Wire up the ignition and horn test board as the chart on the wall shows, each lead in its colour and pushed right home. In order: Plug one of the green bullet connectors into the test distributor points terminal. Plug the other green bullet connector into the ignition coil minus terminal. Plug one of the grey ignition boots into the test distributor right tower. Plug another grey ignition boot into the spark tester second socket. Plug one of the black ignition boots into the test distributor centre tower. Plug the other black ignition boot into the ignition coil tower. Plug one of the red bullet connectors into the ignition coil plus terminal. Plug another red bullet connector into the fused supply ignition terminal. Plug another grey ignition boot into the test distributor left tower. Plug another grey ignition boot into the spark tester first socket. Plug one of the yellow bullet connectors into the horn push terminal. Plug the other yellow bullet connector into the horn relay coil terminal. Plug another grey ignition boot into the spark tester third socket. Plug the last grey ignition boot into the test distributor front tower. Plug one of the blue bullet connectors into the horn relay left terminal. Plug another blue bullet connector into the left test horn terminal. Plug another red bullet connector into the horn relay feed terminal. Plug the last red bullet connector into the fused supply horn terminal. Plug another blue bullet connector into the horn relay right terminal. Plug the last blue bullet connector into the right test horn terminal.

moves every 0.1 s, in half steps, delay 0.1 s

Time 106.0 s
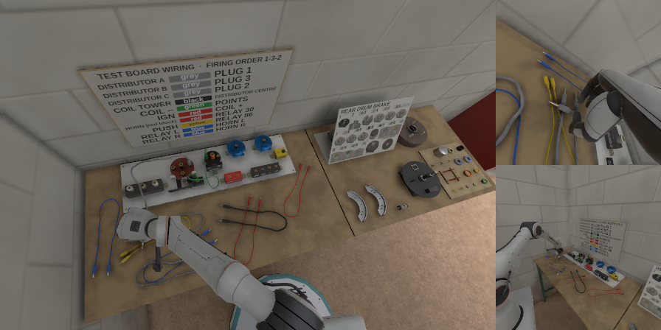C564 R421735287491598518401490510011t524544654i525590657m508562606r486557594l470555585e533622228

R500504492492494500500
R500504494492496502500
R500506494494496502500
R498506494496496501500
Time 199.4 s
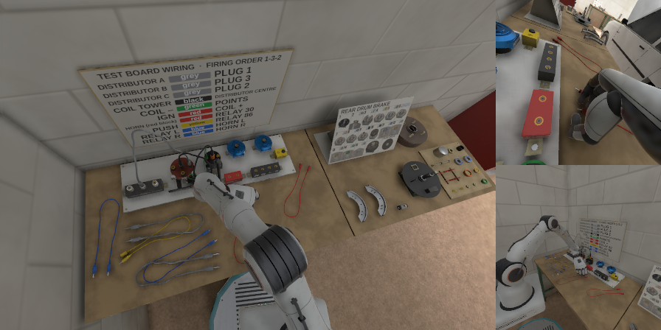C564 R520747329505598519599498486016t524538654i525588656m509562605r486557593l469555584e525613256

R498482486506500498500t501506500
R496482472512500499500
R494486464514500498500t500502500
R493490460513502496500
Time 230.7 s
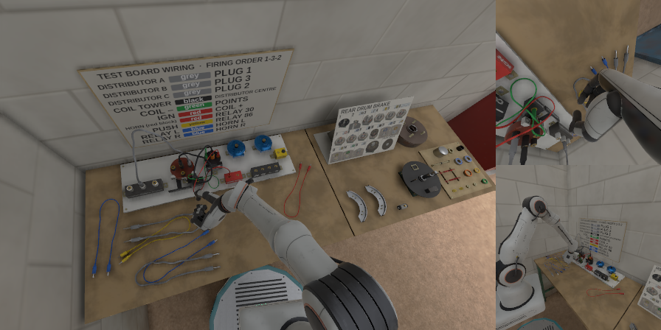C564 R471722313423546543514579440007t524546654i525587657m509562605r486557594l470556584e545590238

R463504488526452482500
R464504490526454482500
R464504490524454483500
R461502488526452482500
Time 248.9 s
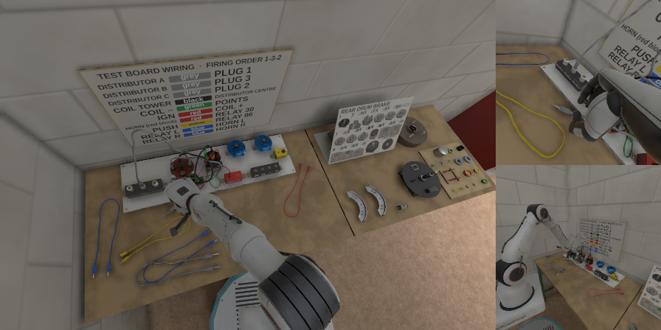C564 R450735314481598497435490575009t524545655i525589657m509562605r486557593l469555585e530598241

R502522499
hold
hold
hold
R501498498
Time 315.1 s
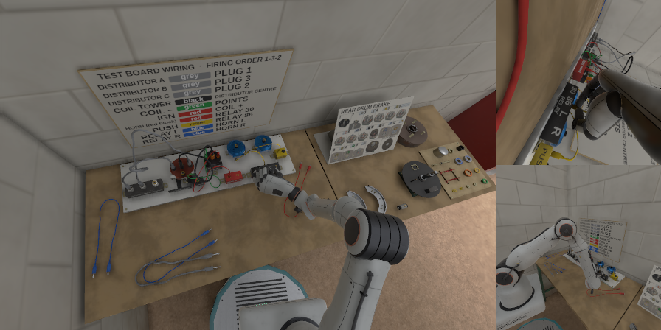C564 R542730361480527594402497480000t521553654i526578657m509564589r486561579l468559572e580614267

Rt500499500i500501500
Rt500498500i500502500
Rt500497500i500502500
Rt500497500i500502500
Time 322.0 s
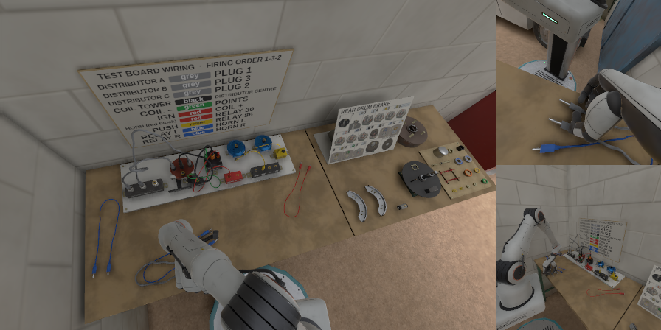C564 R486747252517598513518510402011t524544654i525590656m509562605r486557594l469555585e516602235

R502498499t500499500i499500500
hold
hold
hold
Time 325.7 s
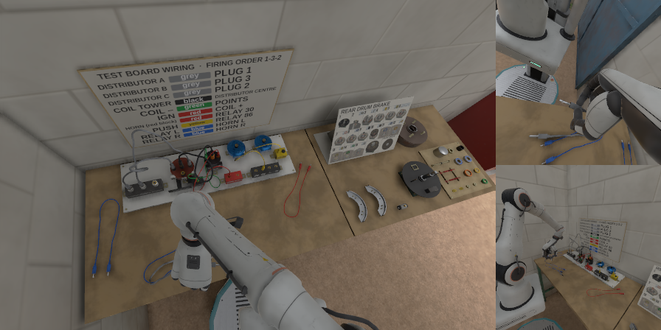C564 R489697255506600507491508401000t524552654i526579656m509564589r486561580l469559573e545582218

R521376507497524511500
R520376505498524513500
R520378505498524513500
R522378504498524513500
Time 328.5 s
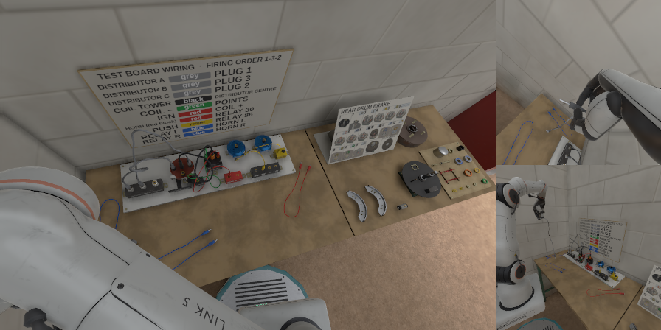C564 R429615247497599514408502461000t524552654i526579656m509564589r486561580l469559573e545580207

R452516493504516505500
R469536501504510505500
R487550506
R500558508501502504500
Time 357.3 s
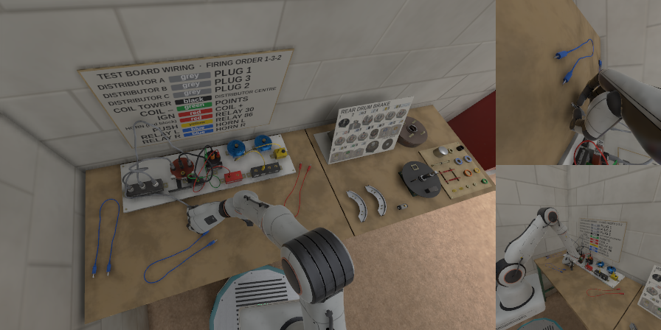C564 R470744306459577549426504432000t525551654i526581657m509564589r486561579l469559572e540601252

R435500440497534505500t502511495i502489495
R425498442499532504500t502512494i502489494
R421498443499530504500
R421496448501528504500
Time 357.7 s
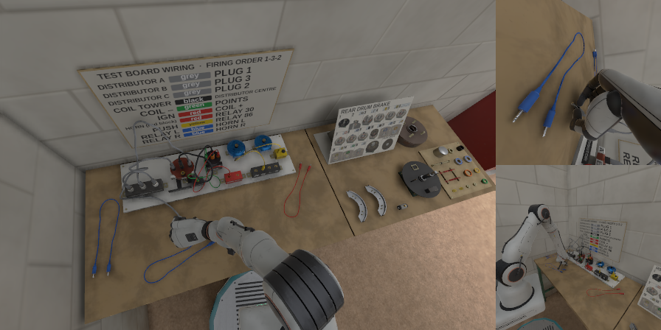C564 R457744294472577557411501454000t525551655i526580657m509564589r486561579l469559572e530598242

R422498452501524504500
R425498455501522504500
R430498460501518504500
R437498462501516504500
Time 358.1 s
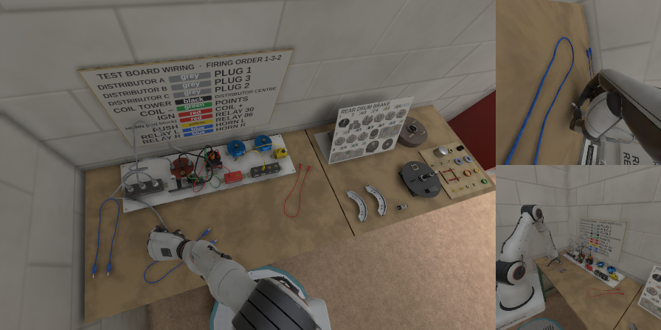C564 R441744284483577561404500473000t525551655i526580657m509564589r486561579l469559572e519598231

R446500465501514504500
R452500470502510501500
R462500476502508501500
R469500480501506502500
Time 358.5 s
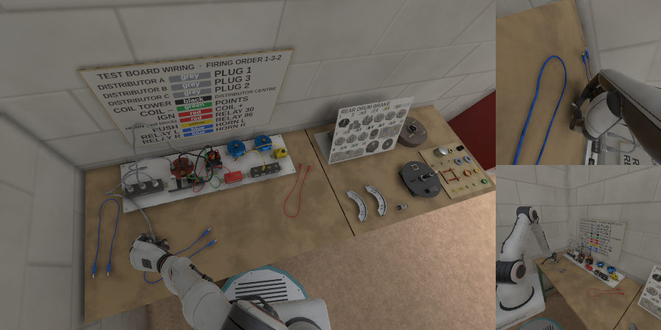C564 R430745277489577563401499483000t525551655i526581657m509564589r486561579l469559572e511601225

R479500485501504502500
R482498488t502510495i502491495
R489500491500502500500t501506497i501494497m500500499
R492498494t501505498i501495498
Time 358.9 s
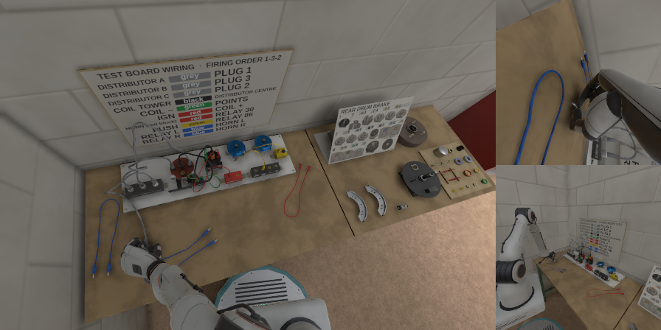C564 R424745274491577563401499487000t525551655i526581657m509564589r486561579l469559572e508602222

hold
R499498498501500502500i501495497
hold
hold
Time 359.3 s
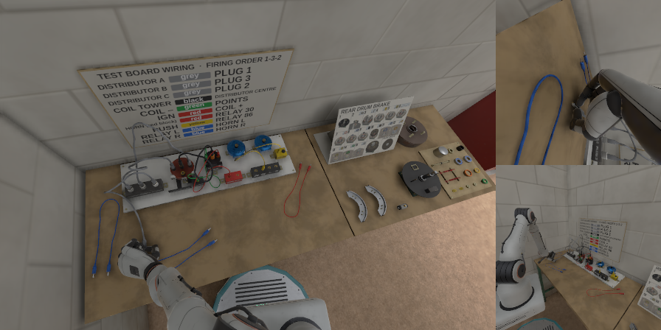C564 R423745273491577563401499488000t525550655i526580657m509564588r486561579l469559572e507603221

hold
hold
hold
R502500499
hold
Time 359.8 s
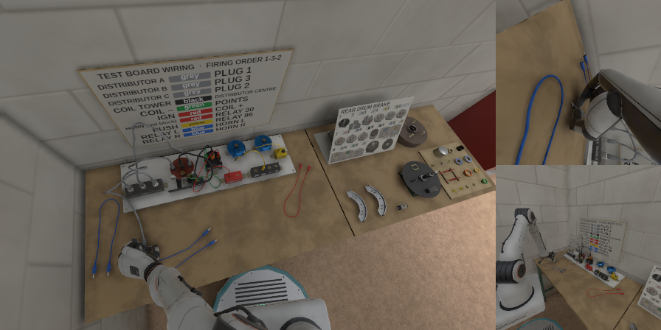C564 R423745273491577563401498488000t525550655i526580657m509564588r486561579l469559572e507603221

R502502499
hold
R502498499t501506497m500500501
Rt501507497i501494497
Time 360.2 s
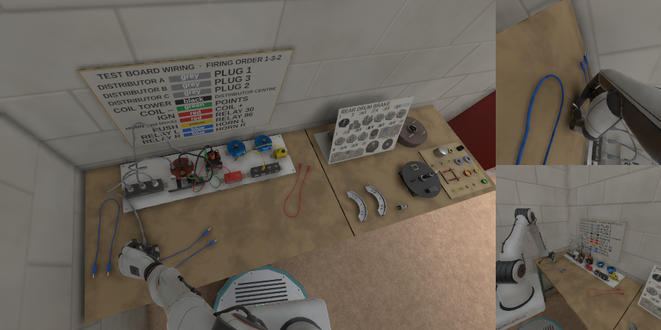C564 R423745273491577563401498488000t524550655i526580657m509564588r486561579l469559572e507603221

hold
Rt501508497i501493497
hold
hold
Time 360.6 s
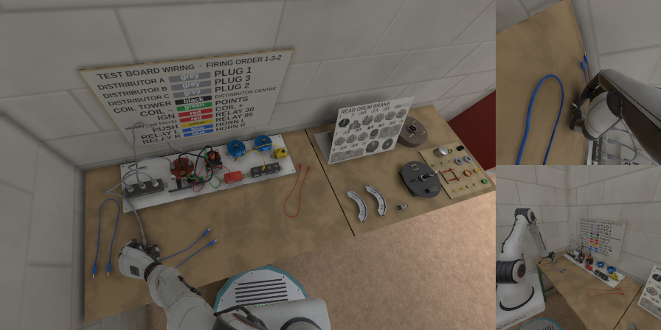C564 R423745273491577563401498488000t524550655i526580657m509564589r486561579l469559572e507603221

Rt501507497i501494497
Rt501503499i501497499
Rt500499500i500501500
hold
Rt500498500i499502500
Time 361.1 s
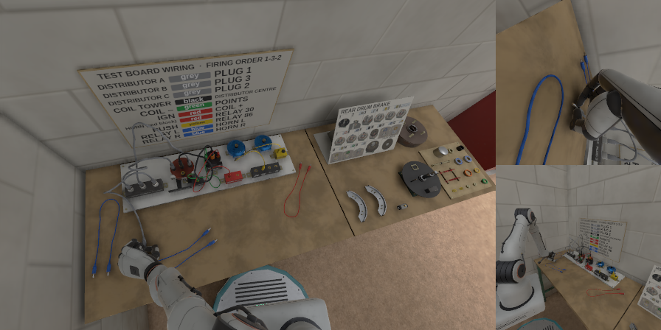C564 R423745273491577563401498488000t524551655i526580657m509564589r486561579l469559572e507603221

Rt500497500i499503500
Rt500495500i499504500
Rt500493500i499508500m500498507r500498506l501498505
Rm500499508r500498505l500498504
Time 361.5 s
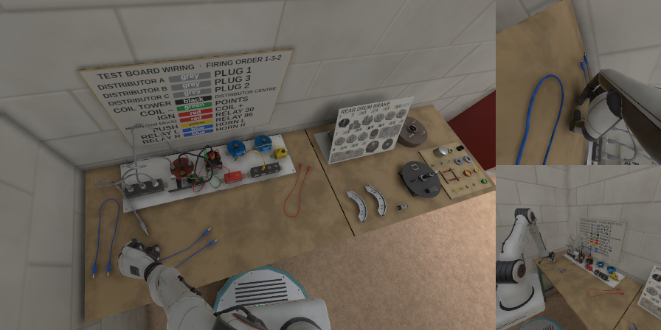C564 R423745273491577563401498488005t524547655i525584657m509564589r486561579l469559572e507603221

Rt500497500m500500508r500497510l501497508
Rm500500508r500499506l500499505
Rm500499507r500500505l501500504
Rm500500503r500500503l501500502
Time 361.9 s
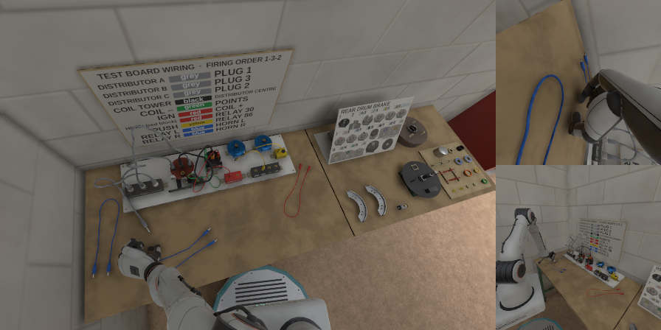C564 R423745273491577563401498488013t524542655i524591657m509563600r486558589l469556580e507603221

Rt500501500m499500503r500500503l501500502
Rl500500502
R502494499m500500502r500499502l500500502
R502490499i500499499
R502482499l501499501
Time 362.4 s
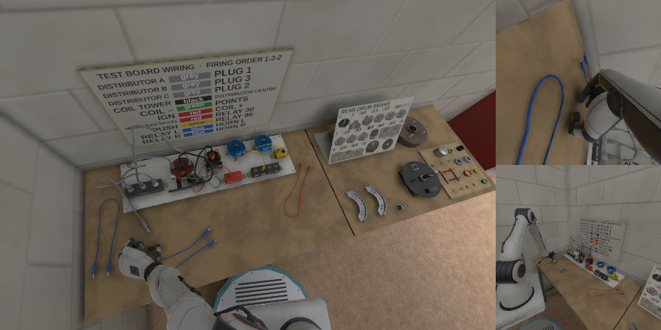C564 R423745273491577563401498488012t524543655i525591657m509562605r486558593l469556583e507603221

R502478499
R502474499
R502478499
R502486499
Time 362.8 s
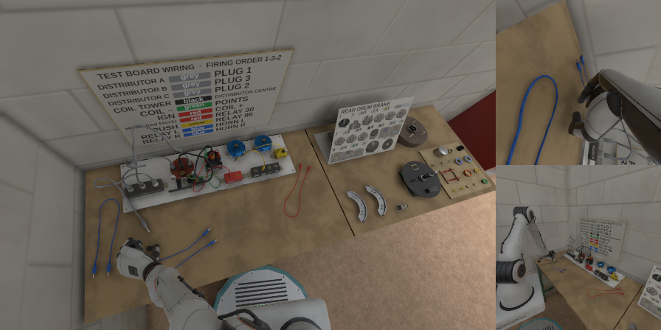C564 R423741273491577563401498488012t524543655i525590656m509562605r486557594l470555584e510600220

hold
hold
hold
hold
R500476500
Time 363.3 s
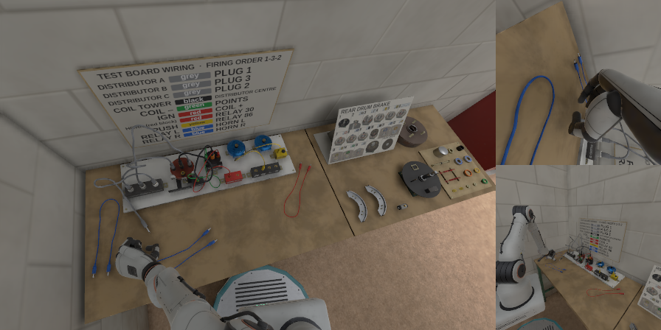C564 R423739273491577563401498488012t524543655i525590656m509562605r486557594l470555584e511599220

R499456502
R493456512495494504500
R491472521489490505500
R491490527487488504500
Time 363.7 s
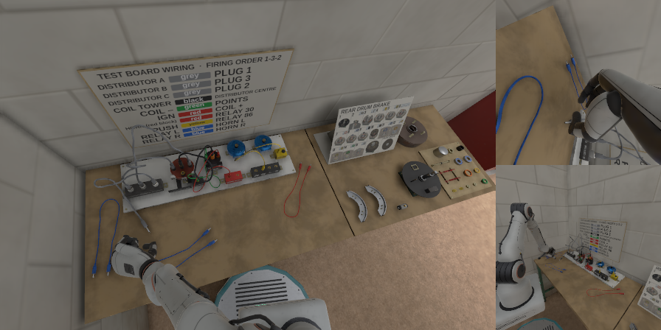C564 R421732274488578561401497485012t524543655i525590656m509562605r486557594l470555584e515596219

R495504526488488501500
R499512525488488501500
R499508525488488501500
R497504526486488502500
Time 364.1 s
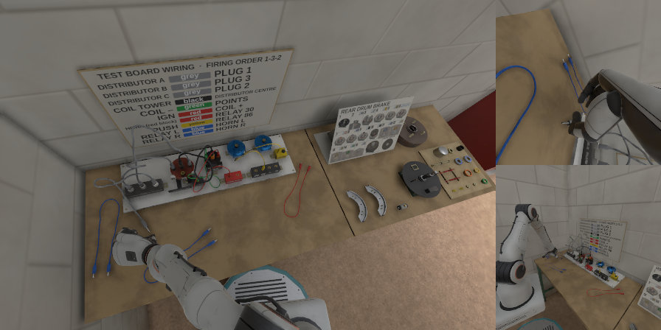C564 R419733279482583553403494477012t524543655i525590656m509562605r486557594l470555584e516597225

R495500526486488502500
R495500526486488502500
R496502528485488500500
R494502531485486500500
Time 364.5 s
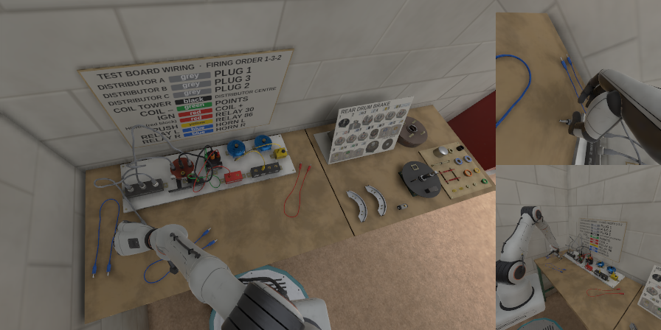C564 R418735285478588543406491468012t524543655i525590656m509562605r486557594l470555584e517600232

R494500531485486498500
R494496529482484495500
R494494529481484493500
R495494533480484489500
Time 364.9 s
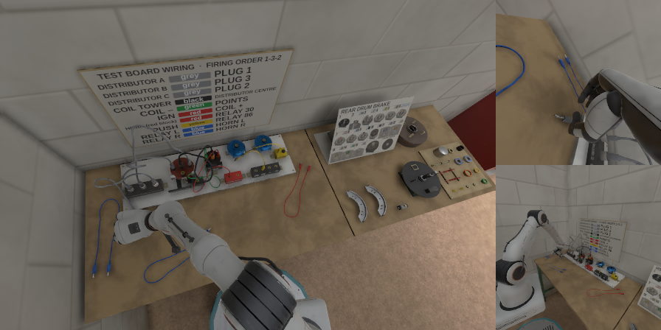C564 R416735291476593529409490459012t524543655i525590656m509562605r486557594l470555584e516606239

R495492533480484487500
R493488533479484485500
R492486529481486485500
R496490528483488484500
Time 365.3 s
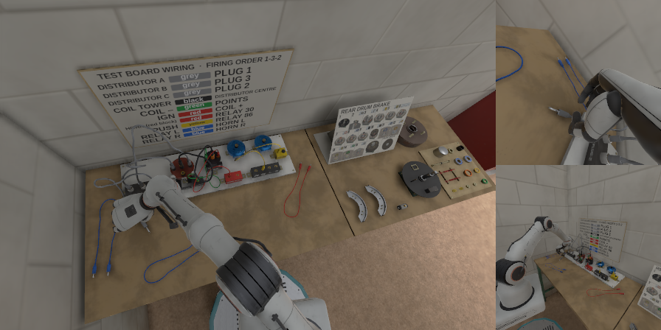C564 R414734297484598512414493449012t524543655i525590656m509562605r486557594l470555584e513616248

R500502523485490484500
R504524515491494490500
R504538505496498495500
R504528499
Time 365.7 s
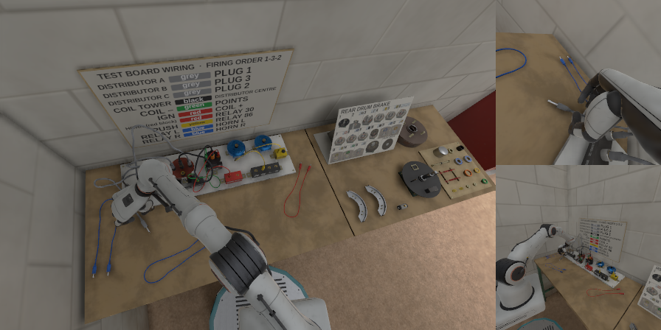C564 R415737301494600503417497444012t524543655i525590656m509562605r486557594l470555584e509629255

hold
hold
hold
hold
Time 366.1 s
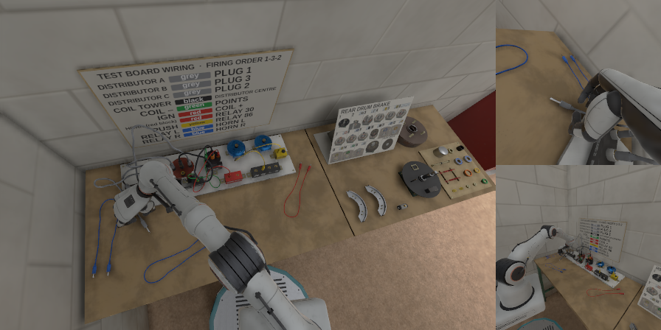C564 R415739301494600503417497444012t524543655i525590656m509562605r486557594l470555584e508632255

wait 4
R503500495500498500500
R504502491500496500500
R503502489498494499500
R504502491
R504504491498496499500
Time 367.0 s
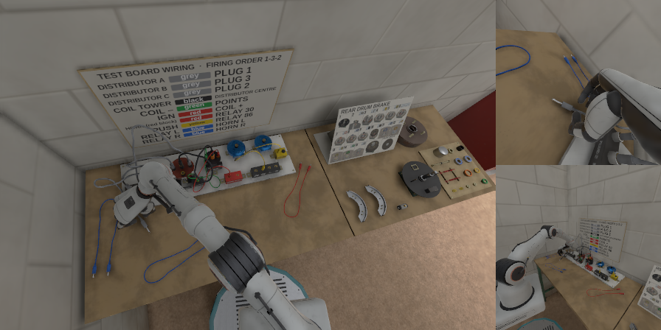C564 R415740300495600502419497442012t524543655i525590656m509562605r486557594l470555584e508632255

R505506490498496499500
R504508491498496501500
R504508491
R504506493499498498500
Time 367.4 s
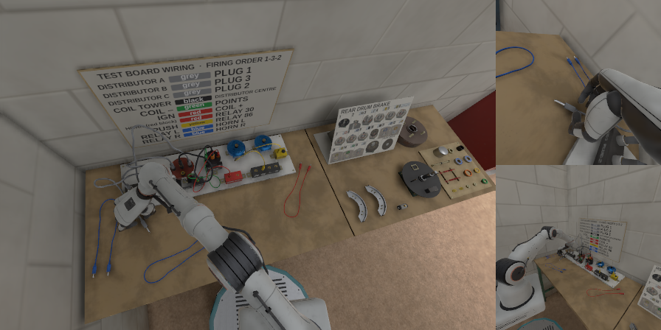C564 R416742298495600500420496440012t524543655i525590656m509562605r486557594l470555584e507634256

R503506495499498498500
R501508498
R503510497
R503510497
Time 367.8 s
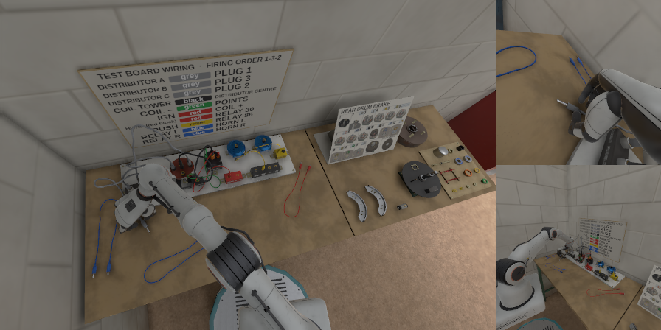C564 R416744297496600500421497439012t524543655i525590656m509562605r486557594l470555584e507635256

R501510498
R501508498
R502506499
hold
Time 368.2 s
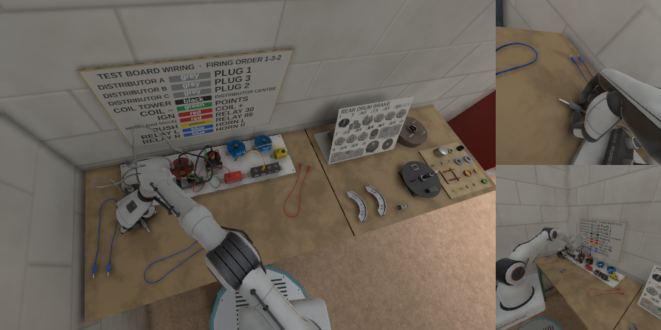C564 R416746297496600500421497439012t524543655i525590656m509562605r486557594l470555584e506637256

hold
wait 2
Rt500501500i500499500
Rt500505500i500495500
hold
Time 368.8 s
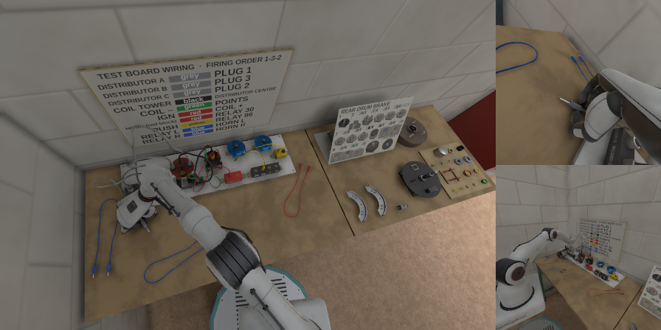C564 R416747297496600500421497439011t524543655i525590656m509562605r486557594l470555584e506637256

Ri500495500
Rt500503500i501495500
Ri501495500
Rt500503500i501495500
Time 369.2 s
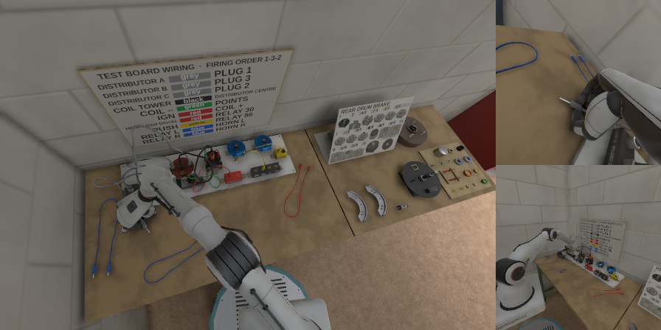C564 R416747297496600500421497439003t524548655i526584657m509562605r486557594l470555584e506637256

Rt500500499i500499499
Rt501504497i501495497m500500498r500501498l500500498
Rt501509496i501491495m500499495r500500496l501500496
Rt502511495i502490494r500500496l501501496
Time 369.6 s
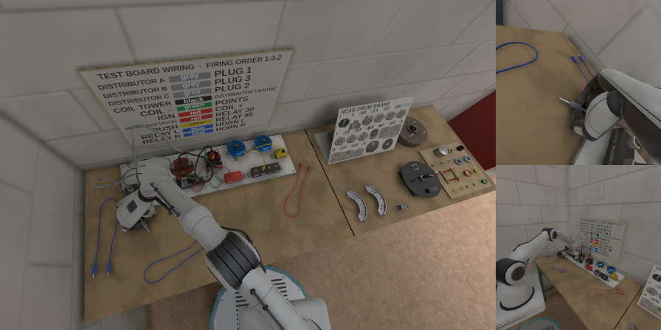C564 R416747297496600500421497439001t525549654i526581656m509562604r486557592l470555583e506637256

Rt501510496i502491495m500500495r500500496l501501496
Rt501511496i502489495m500500495r500500496l501501496
Rt501510496r500501496
Rm500500496r500501496l500501497
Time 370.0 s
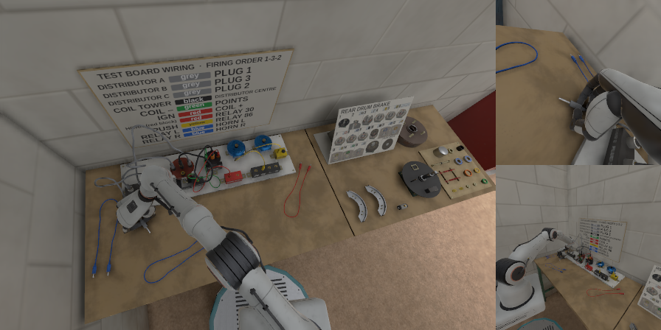C564 R416747297496600500421497439000t524551654i526581656m509561597r486557587l470557578e506637256

R501496498t501511495i502488494m500500496r500501496l500501497
R502470493t503518492i504482490m500500496r500501496l500501497
R505440488501500502500t503519491i504481489m500501497
R515422485505502509500t503520491i504480489m500501497r499502498l500501498
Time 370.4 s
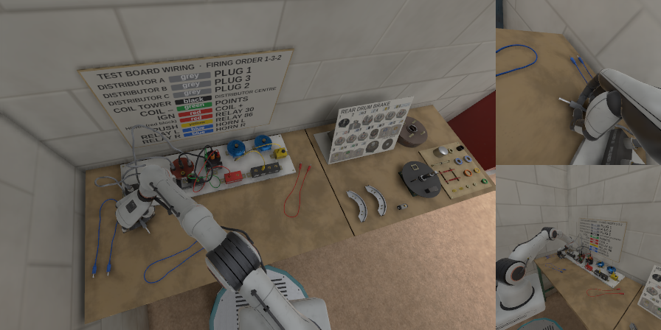C564 R416743297496600500421496439000t524551653i526580656m509561592r486558582l470558574e507636256

R530424481511506516500m500502498r499502498
R543434482516508518500
R550448486517510516500
R549452498523514516500
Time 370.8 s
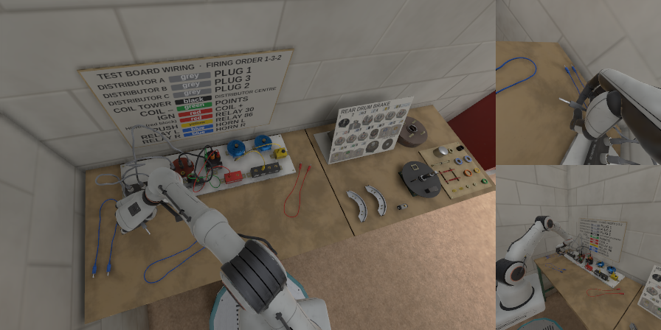C564 R422728294484598510419493442000t524551654i527580657m509563590r486560580l469559573e515615249

R545448510528518517500m500501499r500501499l500501500
R540442524530520516500
R535444536532520516500
R532452541531520514500
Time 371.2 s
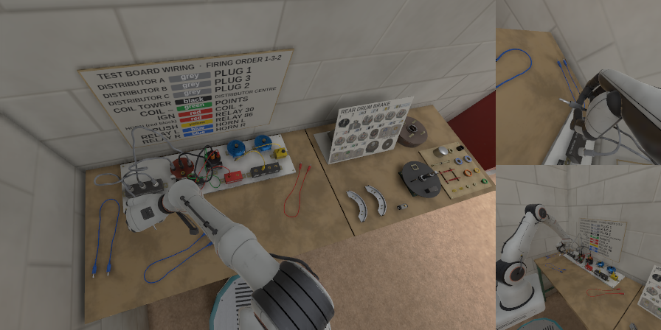C564 R430717299474591532412492453000t524552654i527580657m509564589r486561580l469560572e527597239

R534464540530518510500
R533474543528518511500
R534480546527518509500
R533488549527518507500
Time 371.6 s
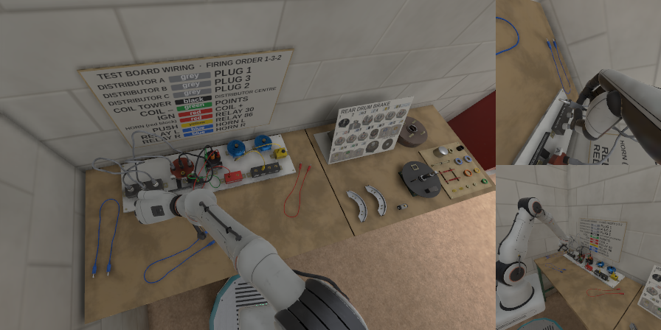C564 R437709310472579554407491464000t524552653i527580657m509565589r486561580l469560572e535590232

R529490550529518506500
R527494551529518506500
R527496551529520506500
R529496550528522504500
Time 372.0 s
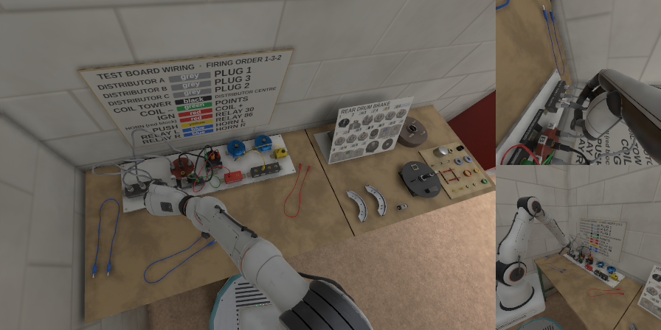C564 R443707322477566572403493476000t523552653i527580657m509565589r486561580l469560572e536590232

R528496548530522502500
R524496549532524501500
R519496553534526503500t505519491i504480487
R514492556538528502500
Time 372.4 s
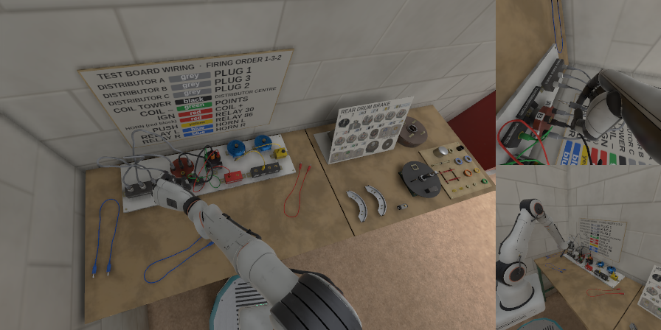C564 R450706334489549587401494491000t523552653i526580657m509565589r486561580l469560572e533592234

R512492557541530499500
R511498553540532495500
R510516541530524496500
R508528527518514497500
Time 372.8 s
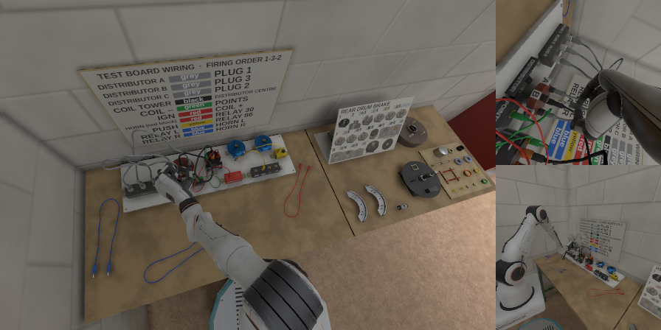C564 R454705347510525596401495511000t523552653i526580656m509565589r486561580l469560572e524600239

R504520513510506499500
hold
hold
hold
